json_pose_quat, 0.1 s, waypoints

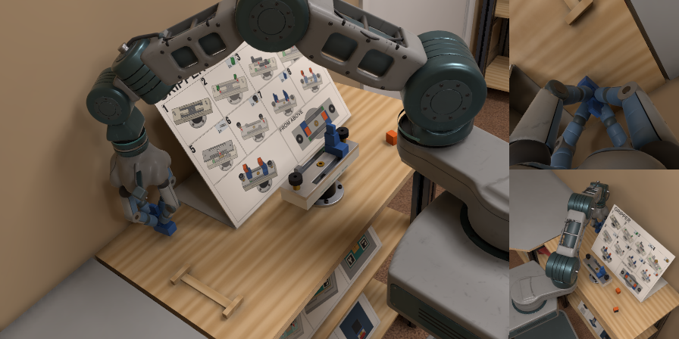R 583 306 56, 0 0 -100, 97 26 1, 16, tips 0 -17 157, 14 0 157, 0 19 157, -15 0 157. Base. Camera -123 581 722, 62 -46 -64, -68 -72 -14
{"arm": {"position": [0.583, 0.306, 0.056], "rotation": [0.002, 0.608, 0.794, 0.002], "gripper": 0.016, "thumb": [0.000, -0.017, 0.157], "index": [0.014, 0.000, 0.157], "middle": [0.000, 0.019, 0.157], "ring": [-0.015, 0.000, 0.157]}, "base": [0.000, 0.000, 0.000]}

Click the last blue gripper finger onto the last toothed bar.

{"arm": {"position": [0.564, 0.299, 0.078], "rotation": [0.001, 0.487, 0.873, 0.002], "gripper": 0.001, "thumb": [0.000, -0.002, 0.149], "index": [-0.010, 0.000, 0.142], "middle": [0.000, -0.005, 0.143], "ring": [0.007, 0.000, 0.143]}}
